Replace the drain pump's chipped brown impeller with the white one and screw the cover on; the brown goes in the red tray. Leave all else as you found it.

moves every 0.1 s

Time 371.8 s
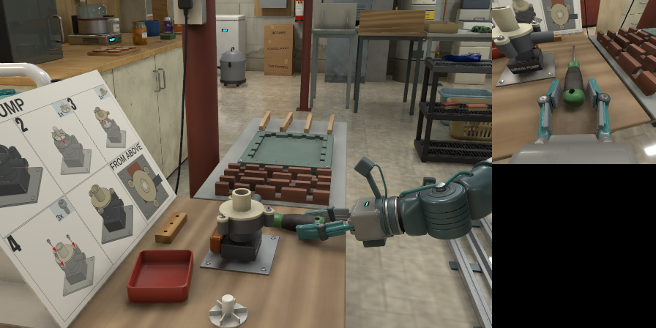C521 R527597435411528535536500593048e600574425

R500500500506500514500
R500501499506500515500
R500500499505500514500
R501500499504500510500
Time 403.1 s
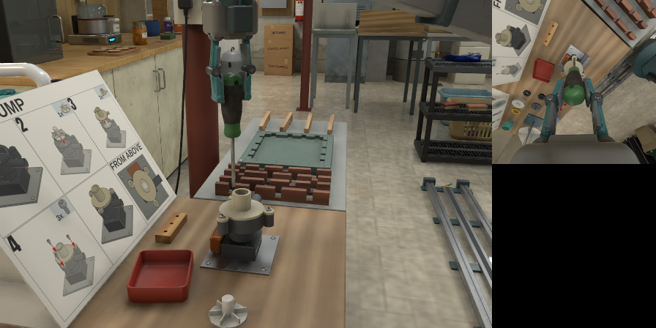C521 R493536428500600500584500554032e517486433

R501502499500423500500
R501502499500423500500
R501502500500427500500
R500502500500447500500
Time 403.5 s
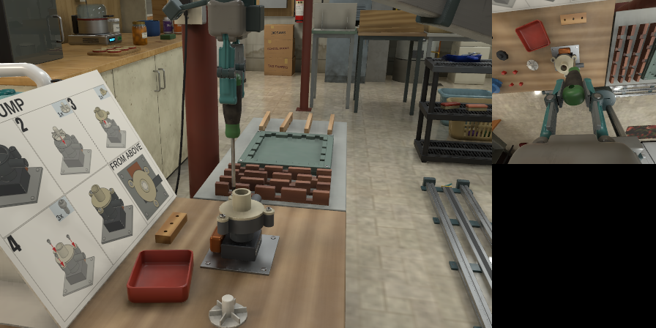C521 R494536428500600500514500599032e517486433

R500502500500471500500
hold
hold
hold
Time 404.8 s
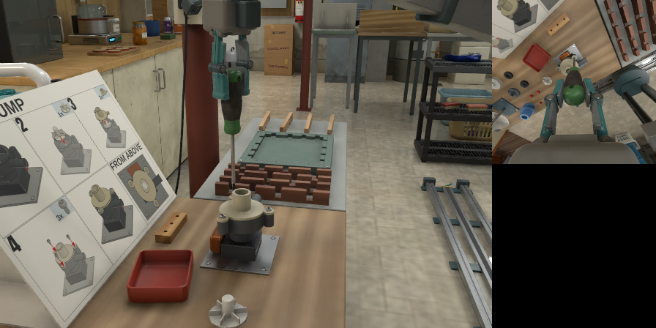C521 R494534428500600500575500566032e517484433

R499500501500577500500
R499500501500577500500
R500499501500577500500
R501499501500577500500
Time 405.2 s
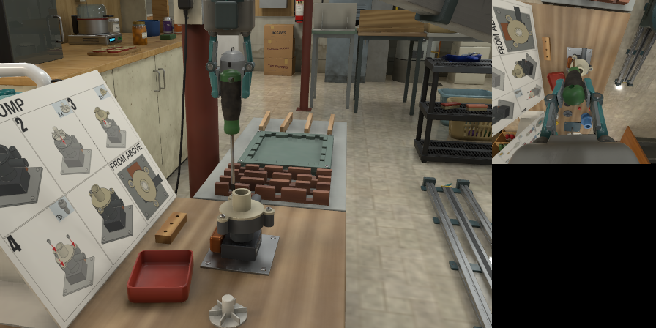C521 R493534428500600500598500482032e517484433

R501499500500577500500
R501500501500577500500
R500500500500576500500
R501500500500576500500
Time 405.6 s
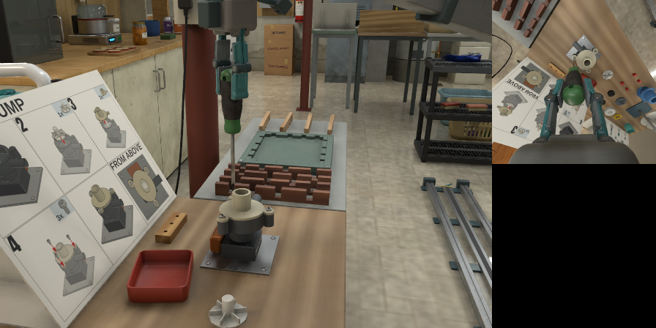C521 R494534428500600500548500412032e517484433

R501500500500577500500
R501500500500577500500
R501500500500577500500
R501500500500577500500
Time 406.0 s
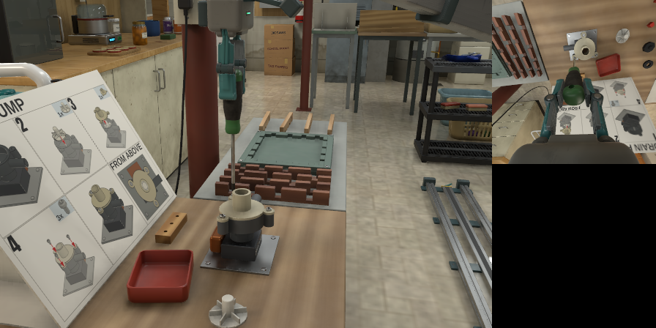C521 R494534428500600500462500407032e517484433

R501500499500577500500
R500500499500577500500
R500500499500577500500
R500500499500573500500
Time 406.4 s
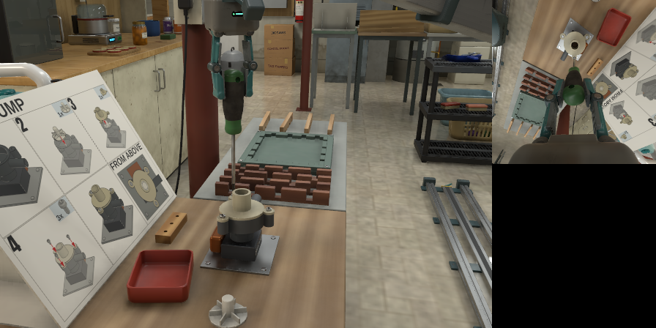C521 R494534428500600500404500472032e517484433

R500503500500552500500
R500506500500524500500
R500506500500485501500
R500504500500454501500
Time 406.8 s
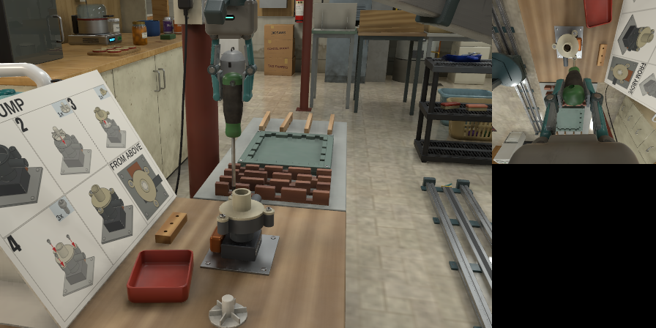C521 R494536428500600500400500510032e517486433

R500502501500434500500
R499502501500426500500
R499502501500423500500
R499502501500422500500
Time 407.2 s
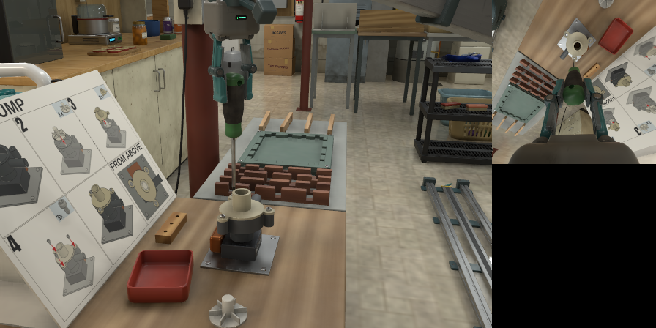C521 R494536428500600500423500436032e517486433

R499502500500422500500
R499502500500422500500
R499502500500423501500
R499502500500423501500
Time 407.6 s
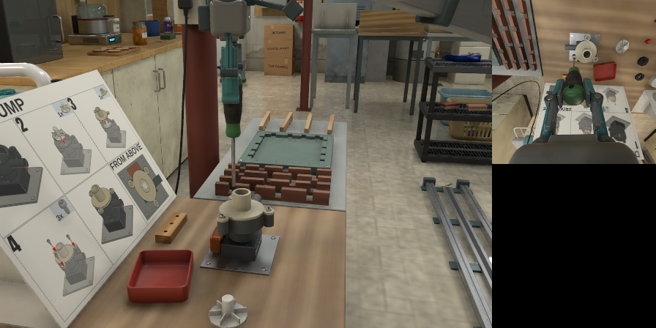C521 R494536428500600500502500400032e517486433

R499502500500423500500
R498502499500422500500
R499502499500422500500
R499502499500422500500
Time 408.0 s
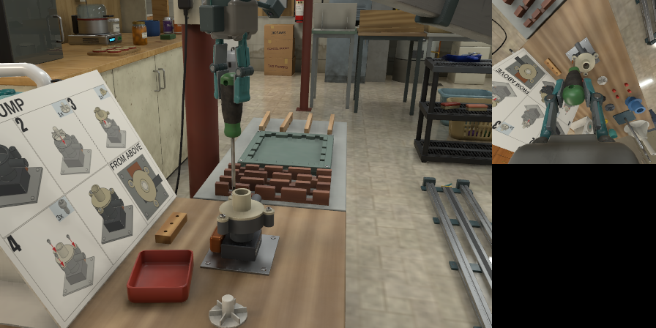C521 R493536428500600500579500439032e517485433

R499502499500422500500
R500502499500423500500
R500502499500423500500
R500502499500423500500
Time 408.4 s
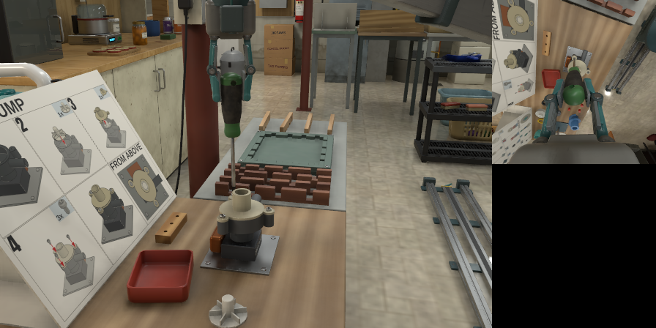C521 R493536428500600500597500523032e517485433

R500502499500422500500
R500502499500422500500
R501502500500422500500
R501502500500427500500
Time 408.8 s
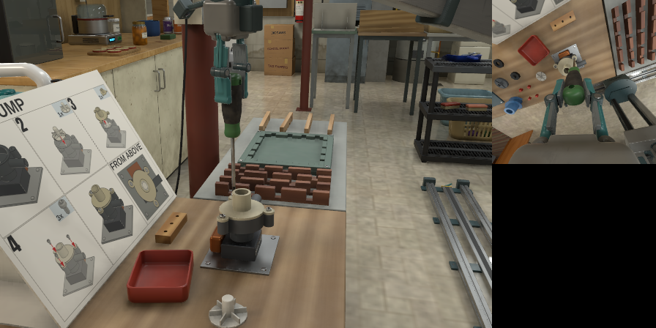C521 R494535428500600500543500590032e517485433

R501502500500447500500
R500502500500471500500
hold
hold
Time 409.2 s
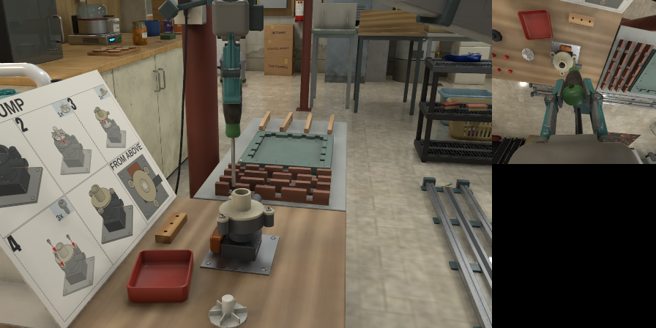C521 R494535428500600500498500600032e517485433

hold
hold
R500498501
R500495501500504500500
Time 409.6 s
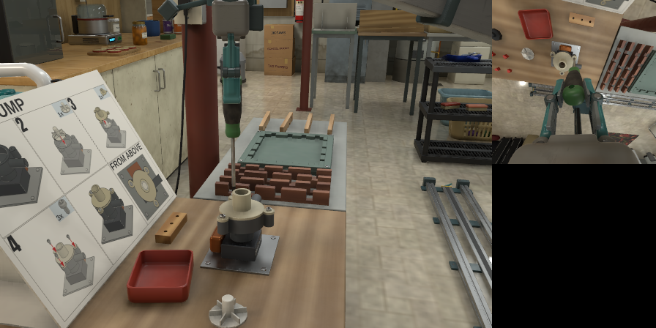C521 R494535428500600500498500600032e517485433

R500494501500525500500
R500495500500549500500
R499498500500567500500
R499500500500574500500
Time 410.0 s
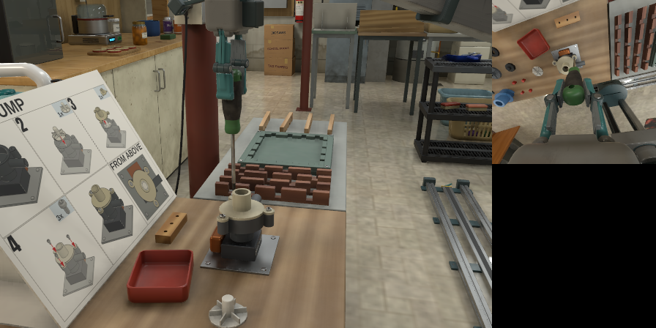C521 R494534428500600500550500587032e517484433

R499500501500576500500
R500500501500577500500
R500500501500577500500
R500500501500577500500
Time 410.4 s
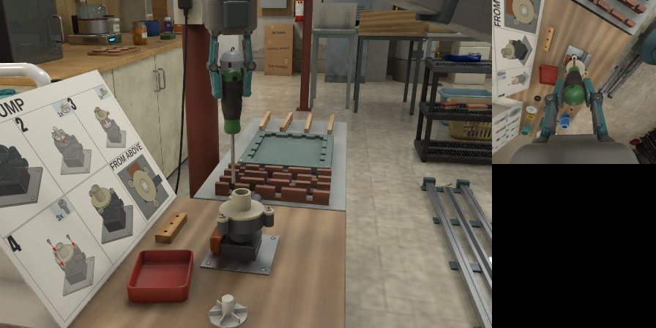C521 R493534428500600500599500516032e517484433

R500499501500576500500
R500499501500576500500
R500499500500577500500
R501500500500577500500
